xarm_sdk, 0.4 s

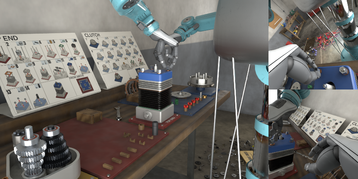R 515 -29 211, -32 39 -86, 52 84 19, 21, tips 15 29 125, 21 65 125, 4 65 125. L 394 65 205, 1 0 -100, 53 84 0, 1, tips 16 -37 123, 16 -59 124, 7 -45 63. Base. Camera -312 704 340, 80 -55 -23, -57 -82 -1
right.set_servo_cartesian([515.0, -29.3, 210.6, 167.8, -28.1, 154.2])
right.set_gripper_position(185)
right.move_thumb(15.0, 28.7, 124.6)
right.move_index(20.8, 64.7, 125.0)
right.move_middle(4.2, 64.6, 125.0)
left.set_servo_cartesian([393.9, 65.2, 205.3, -180.0, 0.4, 147.7])
left.set_gripper_position(6)
left.move_thumb(15.7, -36.7, 123.3)
left.move_index(16.0, -59.4, 124.5)
left.move_middle(6.8, -45.4, 62.5)
base.move(0.0, 0.0, 0.0)

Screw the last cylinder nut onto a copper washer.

right.set_servo_cartesian([515.2, -29.6, 210.6, 167.8, -28.2, 154.2])
right.set_gripper_position(183)
right.move_thumb(15.5, 29.3, 124.3)
right.move_index(20.8, 64.7, 124.9)
right.move_middle(4.2, 64.8, 125.1)
left.set_servo_cartesian([393.5, 64.8, 205.1, -180.1, 0.3, 97.8])
left.set_gripper_position(0)
left.move_thumb(16.5, -48.3, 119.3)
left.move_index(18.0, -47.3, 120.1)
left.move_middle(6.8, -45.5, 62.6)
base.move(0.1, 0.0, 0.0)
